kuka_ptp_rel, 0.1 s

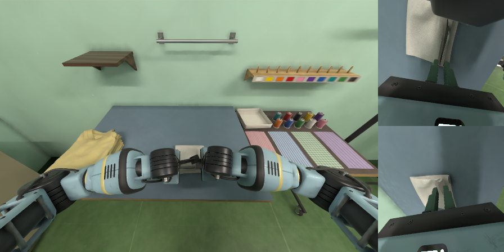R joints 81 28 -76 118 -144 91 170, 467 -57 44, 44 11 -89, -90 -1 -44, 14. L joints 78 25 -74 118 -145 95 170, 458 50 40, 43 -9 -90, -90 0 -43, 14. Torso joints 420. Base. Head 0 43. Camera 189 0 533, 73 0 -68, 0 -100 0

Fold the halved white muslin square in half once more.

R: PTP_REL {A1 1.39, A2 -0.17, A3 0.72, A4 -0.69, A5 3.70, A6 0.70, A7 -0.25}
L: PTP_REL {A1 0.75, A2 -0.36, A3 1.44, A4 -0.62, A5 3.28, A6 1.20, A7 -0.58}
